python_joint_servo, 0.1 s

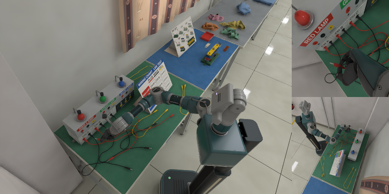R joints 63 36 -74 90 -137 72 -13, 671 -89 139, 60 55 -58, 5 -75 -66, 1, tips 18 34 106, 19 56 108, 6 45 62, -10 43 56, -22 42 51. Torso joints 748. Base. Camera 403 467 1249, 0 -65 -76, -100 -5 5
arm.servo_j([1.103, 0.624, -1.286, 1.571, -2.384, 1.251, -0.231])
arm.gripper.move(0.001)
arm.move_thumb(0.018, 0.034, 0.106)
arm.move_index(0.019, 0.056, 0.108)
arm.move_middle(0.006, 0.045, 0.062)
arm.move_ring(-0.010, 0.043, 0.056)
arm.move_little(-0.022, 0.042, 0.051)
torso.move(0.748)
base.move(0.000, 0.000, 0.000)

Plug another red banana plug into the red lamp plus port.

arm.servo_j([1.115, 0.556, -1.254, 1.457, -2.370, 1.291, -0.136])
arm.gripper.move(0.000)
arm.move_thumb(0.019, 0.039, 0.105)
arm.move_index(0.020, 0.050, 0.105)
arm.move_ring(-0.011, 0.042, 0.056)
arm.move_little(-0.022, 0.042, 0.050)
